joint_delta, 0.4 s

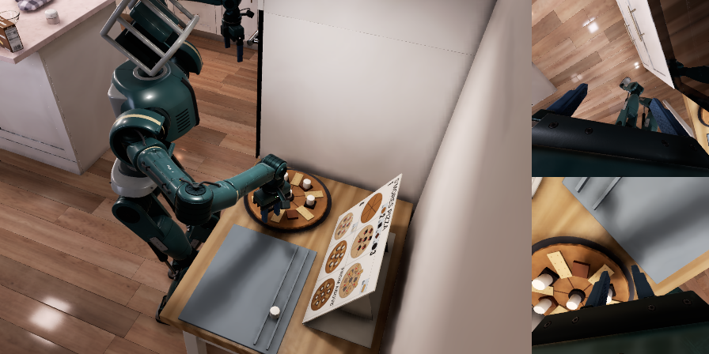R joints 101 53 -112 111 -88 76 -76, 427 -233 81, -1 0 -100, -73 -68 0, 39. L joints 47 131 -36 127 122 -87 40, 221 444 264, 1 0 -100, 52 -85 0, 110. Torso joints 407. Base. Camera 459 -1181 1176, -4 71 -70, 100 8 3

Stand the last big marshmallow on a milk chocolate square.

R525632473417508517286500 L499500504498502497500500 T498 B500500500
